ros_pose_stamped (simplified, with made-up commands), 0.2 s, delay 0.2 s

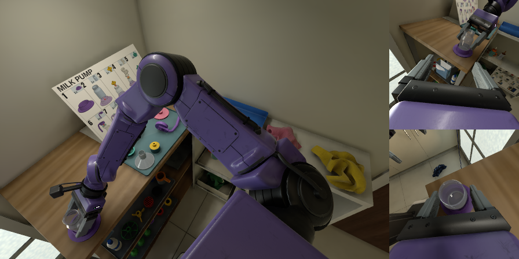R 467 89 801, 2 70 -72, 100 -3 0, 72. L 380 241 830, 67 -67 -32, -70 -71 0, 94. Base. Camera 104 -56 1403, 45 -47 -76, -72 -69 0
right_pose: {position: {x: 0.4671, y: 0.0885, z: 0.8015}, orientation: {x: -0.666, y: -0.644, z: -0.271, w: 0.263}}
right_gripper: {position: 0.0723}
left_pose: {position: {x: 0.3795, y: 0.2409, z: 0.8302}, orientation: {x: 0.753, y: -0.308, z: 0.538, w: 0.222}}
left_gripper: {position: 0.0940}
base: {forward: 0.0000, left: 0.0000, turn_left: 0.000}

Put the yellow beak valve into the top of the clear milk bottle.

right_pose: {position: {x: 0.4670, y: 0.0584, z: 0.8409}, orientation: {x: -0.666, y: -0.644, z: -0.270, w: 0.262}}
left_pose: {position: {x: 0.3794, y: 0.2408, z: 0.8304}, orientation: {x: 0.753, y: -0.308, z: 0.538, w: 0.222}}
base: {forward: -0.0002, left: 0.0000, turn_left: 0.000}
